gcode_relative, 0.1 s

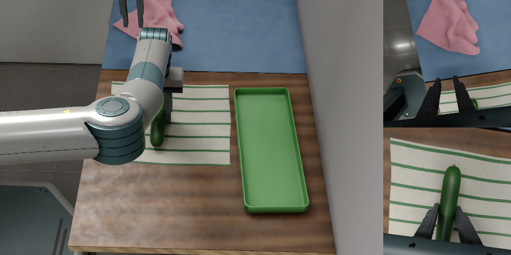R 539 141 797, 0 0 -100, 100 1 0, 39. L 455 371 925, 0 0 -100, 100 0 0, 29. Base. Camera 653 -767 1865, -2 63 -77, 100 4 1

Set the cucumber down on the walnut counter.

T1 G91 G1 X0.0 Y0.0 Z0.0 A0.0 B0.0 C0.0 S58.3
